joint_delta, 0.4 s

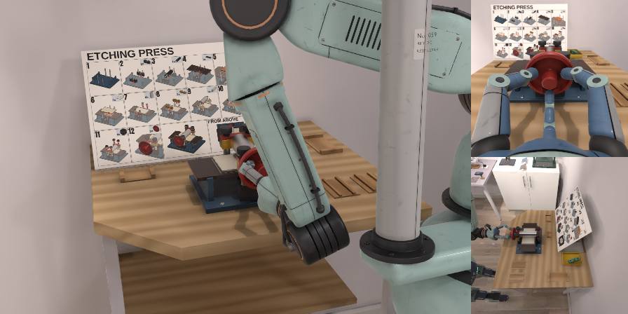R joints -70 64 137 -105 101 -40, 307 243 91, 100 -3 -1, -3 -86 -51, 43, tips 0 -30 146, 25 15 146, -26 15 146. Torso joints 308. Base. Camera -558 561 482, 89 -27 -36, -30 -95 -2

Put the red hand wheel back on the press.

R424461535575472501501t500500500i500500500m499500500 B500500500
